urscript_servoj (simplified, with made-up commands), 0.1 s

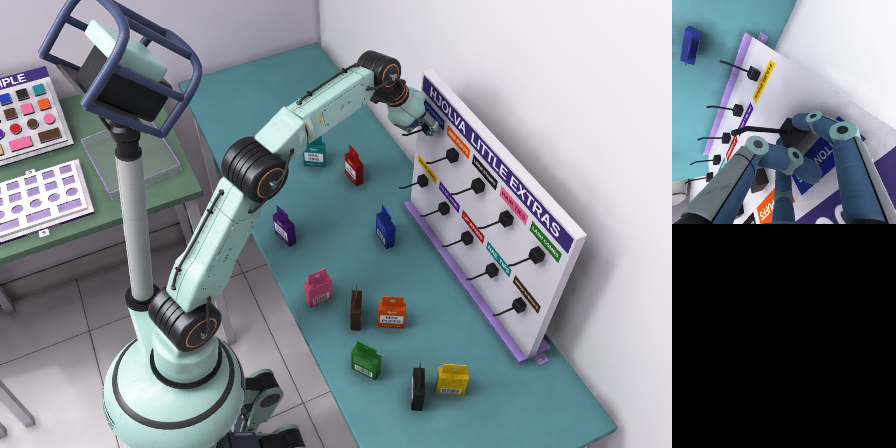R joints -19 21 56 -14 64 21, 637 165 1167, 51 0 -86, 86 0 51, 29, tips 0 28 103, 19 9 146, -17 8 146. Torso joints 185. Base. Camera -35 -839 2231, 26 59 -76, 91 -42 -2
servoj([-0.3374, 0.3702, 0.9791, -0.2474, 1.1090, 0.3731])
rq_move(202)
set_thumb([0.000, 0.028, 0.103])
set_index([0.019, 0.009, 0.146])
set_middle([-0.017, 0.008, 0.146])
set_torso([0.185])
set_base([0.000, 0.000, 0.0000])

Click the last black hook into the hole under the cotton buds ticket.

servoj([-0.3485, 0.3037, 1.1299, -0.3156, 0.9424, 0.4364])
rq_move(230)
set_index([0.007, 0.007, 0.142])
set_middle([-0.005, 0.007, 0.141])
